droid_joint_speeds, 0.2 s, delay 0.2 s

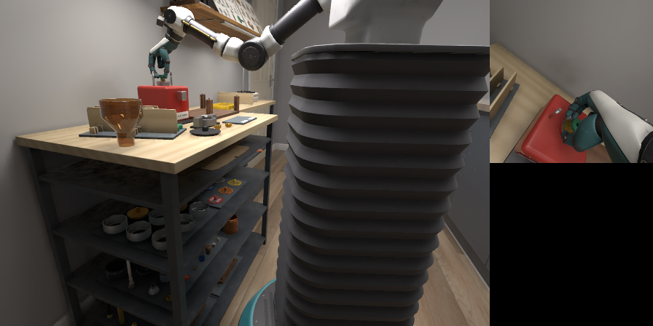R joints 44 21 73 10 -81 12, 621 -425 1033, 0 1 -100, 94 -34 0, 27, tips 15 26 125, 24 67 125, 6 69 126, -10 40 66, -21 39 60. Torso joints 417. Base. Camera 256 624 1025, 2 -95 -32, -100 -3 2

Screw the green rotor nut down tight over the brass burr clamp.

[0.36, -0.15, -0.58, -0.17, 0.22, -0.16, 0.73, 0.000, 0.000, 0.000, 0.000, 0.000, 0.000, 0.000, -0.009, -0.001, 0.000, 0.000, 0.000, 0.000, 0.000, 0.000, 0.000, 0.000, -0.001, -0.01]
